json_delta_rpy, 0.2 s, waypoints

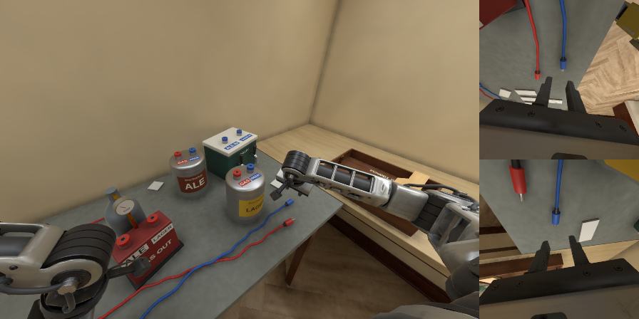R 442 -396 87, 29 -41 -86, 88 47 7, 38. L 287 206 109, -8 46 -88, -100 -9 4, 28. Base. Camera 121 -36 520, 76 -33 -56, -40 -92 0

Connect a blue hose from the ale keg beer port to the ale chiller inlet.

{"right": {"position": {"x": 2.4, "y": 5.5, "z": -6.0}, "rotation": {"roll": 0.2, "pitch": 0.3, "yaw": 0.2}, "grip": 0.32}, "left": {"position": {"x": -14.0, "y": 28.0, "z": -30.0}, "rotation": {"roll": 2.4, "pitch": -2.5, "yaw": 10.7}}, "base": {"forward": 0.7, "left": 0.1, "turn_left": 0.0}}
